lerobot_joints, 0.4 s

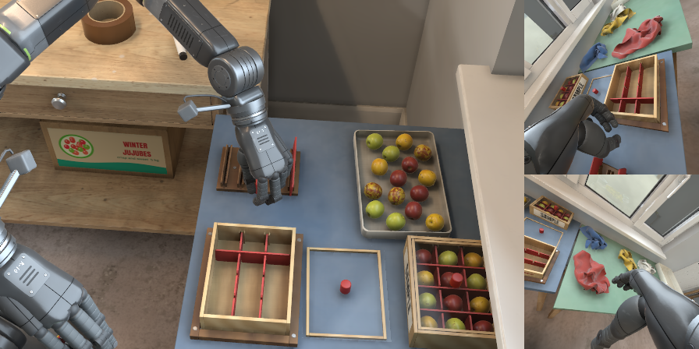R joints 126 32 -82 123 -97 100 -87, 429 -75 267, 0 0 -100, 100 -9 0, 96, tips 15 -12 123, 21 106 124, 4 106 125, -13 107 122, -28 104 102. L joints -38 111 36 102 114 -39 -17, 510 342 84, -5 -2 -100, -81 59 3, 11, tips 14 -33 124, 21 -59 124, 4 -58 122, -10 -40 66, -21 -39 60. Torso joints 166. Camera 801 -382 1034, -24 61 -76, 93 36 0
{"right_j1.pos": 126.1, "right_j2.pos": 32.4, "right_j3.pos": -81.7, "right_j4.pos": 122.5, "right_j5.pos": -97.3, "right_j6.pos": 100.0, "right_j7.pos": -86.9, "right_grip.pos": 100, "right_thumb_x.pos": 15.0, "right_thumb_y.pos": -12.0, "right_thumb_z.pos": 123.1, "right_index_x.pos": 21.1, "right_index_y.pos": 105.6, "right_index_z.pos": 124.2, "right_middle_x.pos": 4.0, "right_middle_y.pos": 106.3, "right_middle_z.pos": 125.3, "right_ring_x.pos": -12.5, "right_ring_y.pos": 106.7, "right_ring_z.pos": 121.6, "right_little_x.pos": -28.1, "right_little_y.pos": 104.4, "right_little_z.pos": 102.2, "left_j1.pos": -37.9, "left_j2.pos": 111.4, "left_j3.pos": 35.8, "left_j4.pos": 102.3, "left_j5.pos": 114.1, "left_j6.pos": -39.1, "left_j7.pos": -17.5, "left_grip.pos": 11, "left_thumb_x.pos": 14.5, "left_thumb_y.pos": -32.8, "left_thumb_z.pos": 124.0, "left_index_x.pos": 20.8, "left_index_y.pos": -58.7, "left_index_z.pos": 123.8, "left_middle_x.pos": 4.1, "left_middle_y.pos": -58.4, "left_middle_z.pos": 122.4, "left_ring_x.pos": -9.7, "left_ring_y.pos": -40.4, "left_ring_z.pos": 66.3, "left_little_x.pos": -21.4, "left_little_y.pos": -39.4, "left_little_z.pos": 59.6, "t1.pos": 166.3}

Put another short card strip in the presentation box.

{"right_j1.pos": 126.1, "right_j2.pos": 32.4, "right_j3.pos": -81.7, "right_j4.pos": 122.5, "right_j5.pos": -97.3, "right_j6.pos": 100.0, "right_j7.pos": -87.0, "right_grip.pos": 100, "right_thumb_x.pos": 14.9, "right_thumb_y.pos": -12.0, "right_thumb_z.pos": 123.1, "right_index_x.pos": 21.1, "right_index_y.pos": 105.6, "right_index_z.pos": 124.3, "right_middle_x.pos": 3.9, "right_middle_y.pos": 106.3, "right_middle_z.pos": 125.3, "right_ring_x.pos": -12.6, "right_ring_y.pos": 106.7, "right_ring_z.pos": 121.6, "right_little_x.pos": -28.2, "right_little_y.pos": 104.3, "right_little_z.pos": 102.2, "left_j1.pos": -26.0, "left_j2.pos": 105.0, "left_j3.pos": 25.7, "left_j4.pos": 108.1, "left_j5.pos": 94.0, "left_j6.pos": -39.8, "left_j7.pos": 9.2, "left_grip.pos": 11, "left_thumb_x.pos": 14.8, "left_thumb_y.pos": -33.4, "left_thumb_z.pos": 124.3, "left_index_x.pos": 20.7, "left_index_y.pos": -58.3, "left_index_z.pos": 123.6, "left_middle_x.pos": 4.1, "left_middle_y.pos": -59.1, "left_middle_z.pos": 122.5, "left_ring_x.pos": -9.8, "left_ring_y.pos": -40.6, "left_ring_z.pos": 66.3, "left_little_x.pos": -21.4, "left_little_y.pos": -39.6, "left_little_z.pos": 59.7, "t1.pos": 166.3}
